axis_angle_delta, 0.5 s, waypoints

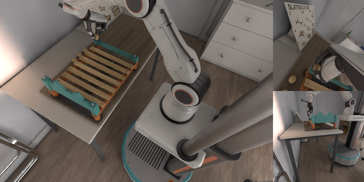R 721 -171 937, 1 1 -100, 2 -100 -1, 24, tips 21 43 176, 33 88 177, 9 88 178, -14 58 85, -30 57 77. Base. Camera 81 421 1617, 24 -48 -84, -83 -55 8

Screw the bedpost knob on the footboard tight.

position: 0.1 -0.2 0.0; rotation: 0.01 0.03 -1.00 38.4; gripper: 2.2; thumb: 0.0 0.0 0.0; index: 0.0 0.0 0.0; middle: 0.0 0.0 0.0; ring: 0.0 0.1 -0.2; little: 0.0 0.1 -0.1
base: 0.0 0.0 0.0
